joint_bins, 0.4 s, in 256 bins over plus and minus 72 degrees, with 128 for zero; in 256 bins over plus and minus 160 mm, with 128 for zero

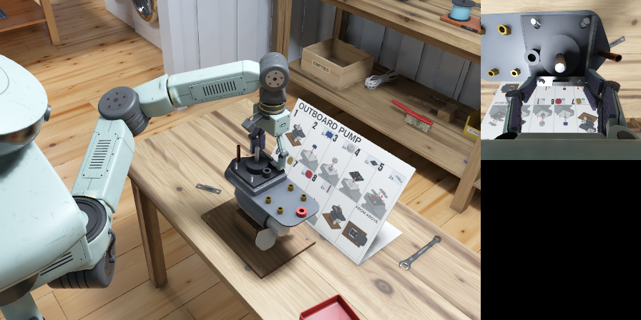R joints -52 107 78 86 74 103 143, 758 64 249, 0 0 -100, 1 100 0, 83. Torso joints 616. Base. Camera 112 -639 1008, 48 61 -63, 79 -61 0

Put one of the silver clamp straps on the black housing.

128 127 129 129 129 127 128 157 128 128 128 128
